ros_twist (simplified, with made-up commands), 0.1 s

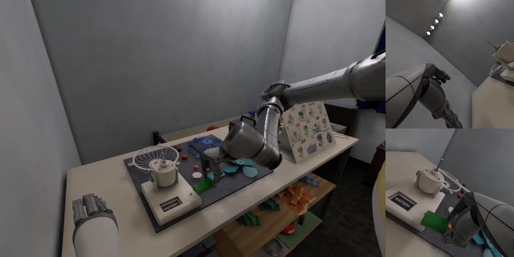R 497 -102 98, 5 0 -100, 95 -31 5, 20, tips 14 21 134, 16 68 135, 7 48 70, -11 45 62. L 544 256 157, 81 -2 -59, -56 29 -78, 104, tips 9 10 133, 25 -112 135, 7 -113 135, -11 -113 131. Base. Camera 210 315 507, 60 -69 -39, -76 -65 -1

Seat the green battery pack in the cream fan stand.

right_twist: {linear: {x: 0.062, y: 0.233, z: -0.011}, angular: {x: 0.07, y: -0.09, z: 0.01}}
right_gripper: {position: 0.005}
right_thumb: {thumb_x: 0.000, thumb_y: 0.000, thumb_z: 0.000}
right_index: {index_x: 0.000, index_y: 0.000, index_z: 0.000}
right_middle: {middle_x: 0.000, middle_y: 0.010, middle_z: 0.000}
right_ring: {ring_x: 0.000, ring_y: 0.000, ring_z: 0.000}
left_twist: {linear: {x: 0.000, y: 0.000, z: 0.000}, angular: {x: 0.00, y: 0.00, z: 0.00}}
left_gripper: {position: 0.104}
left_thumb: {thumb_x: 0.000, thumb_y: 0.000, thumb_z: 0.000}
left_index: {index_x: 0.000, index_y: 0.000, index_z: 0.000}
left_middle: {middle_x: 0.000, middle_y: 0.000, middle_z: 0.000}
left_ring: {ring_x: 0.000, ring_y: 0.000, ring_z: 0.000}
cmd_vel: {linear: {x: 0.000, y: 0.000}, angular: {z: 0.00}}
